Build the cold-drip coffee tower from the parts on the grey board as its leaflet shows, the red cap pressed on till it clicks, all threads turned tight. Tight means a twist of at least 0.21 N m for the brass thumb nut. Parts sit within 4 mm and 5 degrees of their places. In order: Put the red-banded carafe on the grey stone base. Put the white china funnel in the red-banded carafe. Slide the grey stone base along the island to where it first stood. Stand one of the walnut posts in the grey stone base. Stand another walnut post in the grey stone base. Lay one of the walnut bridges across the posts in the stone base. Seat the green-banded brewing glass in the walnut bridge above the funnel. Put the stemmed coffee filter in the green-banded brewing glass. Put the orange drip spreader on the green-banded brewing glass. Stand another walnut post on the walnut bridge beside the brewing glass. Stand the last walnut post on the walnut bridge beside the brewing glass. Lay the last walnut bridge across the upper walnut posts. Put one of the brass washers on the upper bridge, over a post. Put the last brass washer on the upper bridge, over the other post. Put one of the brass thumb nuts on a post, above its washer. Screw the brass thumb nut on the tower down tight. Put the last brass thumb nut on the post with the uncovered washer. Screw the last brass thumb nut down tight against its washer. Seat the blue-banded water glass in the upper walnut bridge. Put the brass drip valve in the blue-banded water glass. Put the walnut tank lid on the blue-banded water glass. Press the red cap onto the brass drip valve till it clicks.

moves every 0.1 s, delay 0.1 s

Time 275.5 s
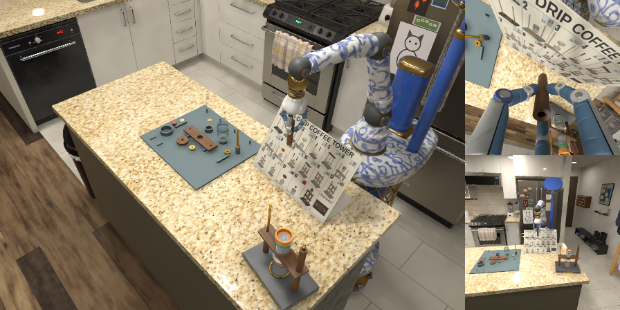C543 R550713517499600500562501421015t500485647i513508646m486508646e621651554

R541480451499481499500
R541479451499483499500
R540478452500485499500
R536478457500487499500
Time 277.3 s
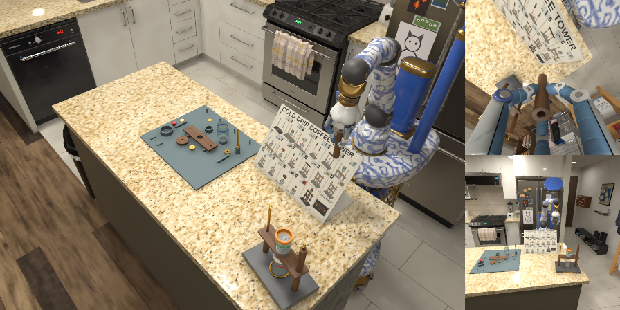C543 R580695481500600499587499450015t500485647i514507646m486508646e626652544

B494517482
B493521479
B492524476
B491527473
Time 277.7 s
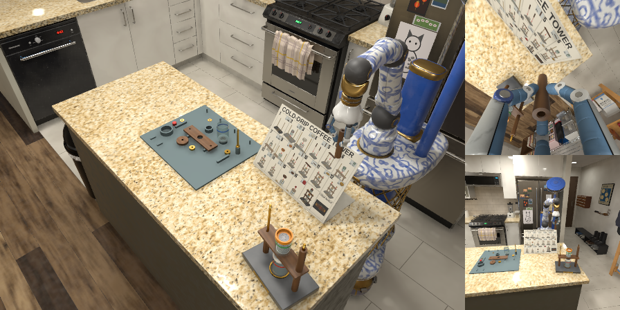C543 R582695481500600499584499445015t500485647i514507646m486508646e631652542

R500500500 B490529470
B489532468
B489535465
B488537463
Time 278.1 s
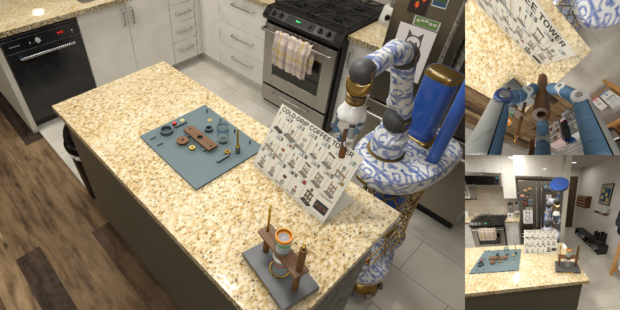C543 R585695481500600499579499438015t500485647i514507646m486508646e640652538

B488539461
B487540459
B486542457
B486544455
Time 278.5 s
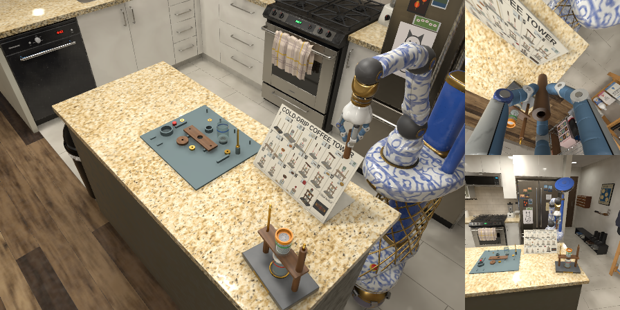C543 R589695480500600499571499429015t500485647i514507646m486508646e650652530

B486546454
B486547453
B485547452
B485548452
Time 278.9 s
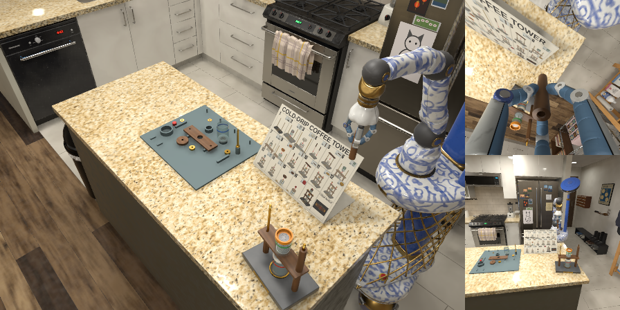C543 R594695479500600499561499420015t500485647i514507646m486508646e661652521

Rt500514492i487489491 B485548452
B485549451
Rm512489492 B485548451
B485548452
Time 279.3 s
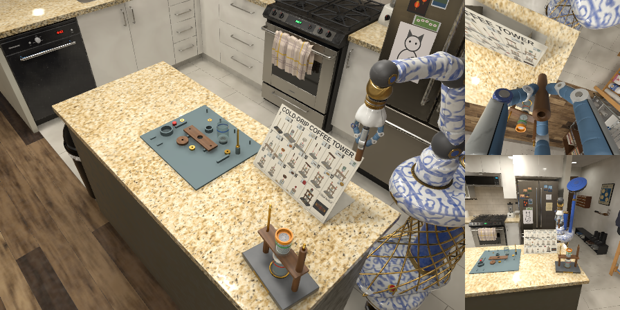C543 R598695477500600499550499414015t500484646i514507646m486508646e671652509

B485547453
B485546453
B486545454
B486544455
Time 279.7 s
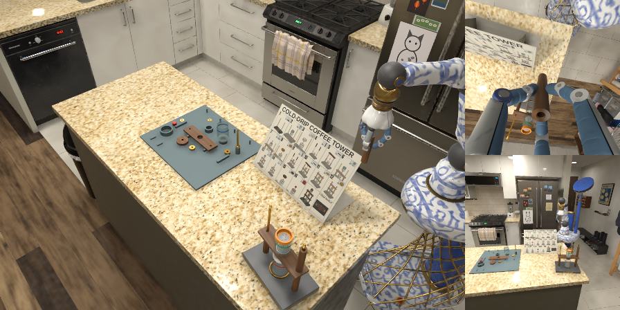C543 R603695474500600499536499407015t500484646i513507646m485507646e679652496

Ri487489492m513491493 B487543457
B487541459
B487539461
B488536463
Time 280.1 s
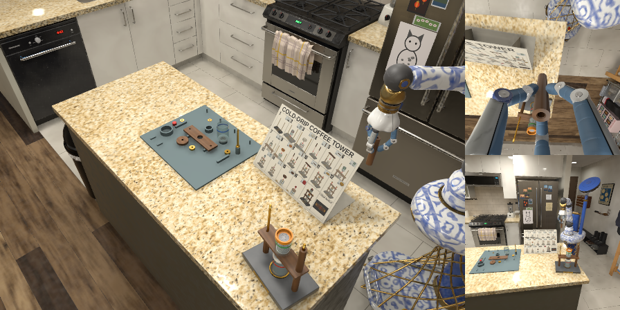C543 R606695472500600499526499403015t500484646i514507646m485507646e684652484

B489534466
B490532468
B490530470
B491526473
